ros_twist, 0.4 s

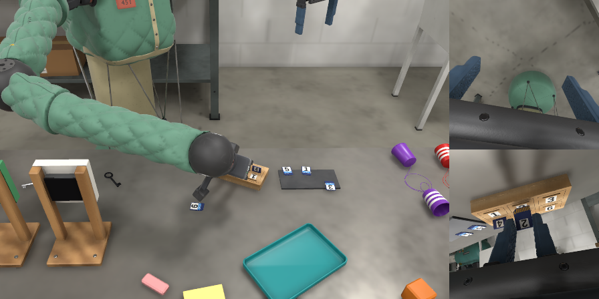R 903 -128 58, -38 58 -72, -86 -50 5, 23. L 750 264 280, 0 0 -100, 0 -100 0, 110. Camera 1447 -563 681, -62 46 -63, 59 81 1

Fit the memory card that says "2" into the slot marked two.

right_twist: {linear: {x: 0.001, y: -0.001, z: -0.004}, angular: {x: 0.00, y: 0.00, z: 0.00}}
right_gripper: {position: 0.000}
left_twist: {linear: {x: -0.001, y: 0.002, z: 0.000}, angular: {x: 0.00, y: 0.00, z: 0.00}}
left_gripper: {position: 0.110}
